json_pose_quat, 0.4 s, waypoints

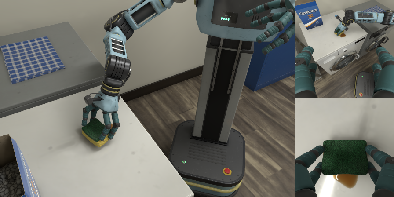R 562 -395 893, 43 -22 -87, -46 -89 0, 75, tips 19 -45 131, 19 46 131, -19 48 131, -19 -48 131. L 423 31 1241, 16 -80 -58, -98 -21 2, 112, tips 19 66 131, 19 -66 131, -19 -66 131, -19 66 131. Camera 1123 -67 1579, -72 -20 -66, -27 96 0
{"right": {"position": [0.562, -0.395, 0.893], "rotation": [0.059, 0.940, -0.229, 0.245], "gripper": 0.075, "thumb": [0.019, -0.045, 0.131], "index": [0.019, 0.046, 0.131], "middle": [-0.019, 0.048, 0.131], "ring": [-0.019, -0.048, 0.131]}, "left": {"position": [0.423, 0.031, 1.241], "rotation": [0.293, 0.695, -0.556, 0.349], "gripper": 0.112, "thumb": [0.019, 0.066, 0.131], "index": [0.019, -0.066, 0.131], "middle": [-0.019, -0.066, 0.131], "ring": [-0.019, 0.066, 0.131]}}

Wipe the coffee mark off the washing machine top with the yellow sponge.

{"right": {"position": [0.544, -0.379, 0.873], "gripper": 0.061, "thumb": [0.019, -0.044, 0.131], "index": [0.019, 0.044, 0.131], "middle": [-0.019, 0.045, 0.131], "ring": [-0.019, -0.044, 0.132]}, "left": {"rotation": [0.293, 0.695, -0.556, 0.350]}}
